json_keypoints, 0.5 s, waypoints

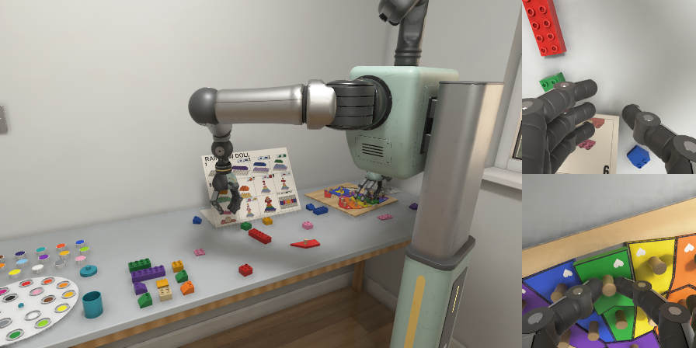R 342 -507 47, 1 6 -100, 31 95 7, 7, tips 0 -14 145, 23 82 143, 0 11 147, -23 81 143. L 560 205 111, -2 -6 -100, 26 96 -7, 24, tips 0 22 145, 23 -20 146, 0 -20 147, -23 -20 147. Base. Camera -341 912 608, 68 -67 -30, -69 -72 3
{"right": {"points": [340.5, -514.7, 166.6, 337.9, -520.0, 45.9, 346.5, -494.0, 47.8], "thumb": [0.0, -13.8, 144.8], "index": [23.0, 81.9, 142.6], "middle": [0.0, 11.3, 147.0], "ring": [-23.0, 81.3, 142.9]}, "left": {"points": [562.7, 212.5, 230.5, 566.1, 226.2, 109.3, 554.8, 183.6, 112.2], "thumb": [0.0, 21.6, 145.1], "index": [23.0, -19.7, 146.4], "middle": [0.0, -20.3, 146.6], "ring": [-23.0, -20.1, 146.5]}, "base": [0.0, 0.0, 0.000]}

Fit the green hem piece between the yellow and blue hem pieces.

{"right": {"points": [340.2, -512.8, 166.8, 338.8, -514.4, 46.4, 345.0, -495.5, 47.7], "thumb": [0.0, -9.0, 142.7], "index": [23.0, 81.6, 142.7], "middle": [0.0, 3.0, 142.9]}, "left": {"points": [562.6, 212.0, 230.5, 566.3, 226.3, 109.3, 554.8, 183.5, 112.1], "thumb": [0.0, 21.2, 145.0], "index": [23.0, -19.8, 146.4], "middle": [0.0, -20.2, 146.7], "ring": [-23.0, -19.4, 146.5]}}
